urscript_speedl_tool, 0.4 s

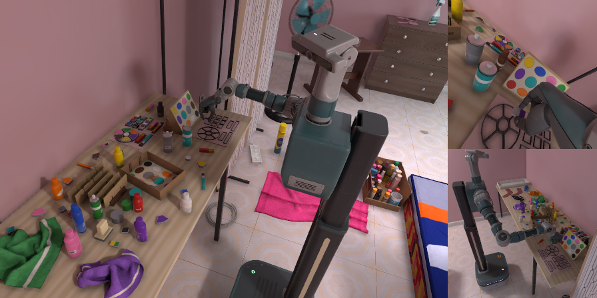R -13 888 1391, 0 100 -1, -94 0 34, 8, tips 15 30 124, 16 61 125, 7 45 64, -10 41 58, -22 41 52. Base. Camera 988, 5 61 79, 100 -9 0

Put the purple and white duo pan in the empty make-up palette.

speedl(in_tool([-0.211, -0.052, 0.080, 0.01, 0.02, 0.03]), a=5)
rq_move(255)
set_thumb([0.000, 0.000, 0.000])
set_index([0.000, 0.000, 0.000])
set_middle([0.000, 0.000, 0.000])
set_ring([0.000, 0.000, 0.000])
set_little([0.000, 0.000, 0.000])
set_base([0.000, 0.000, 0.000])
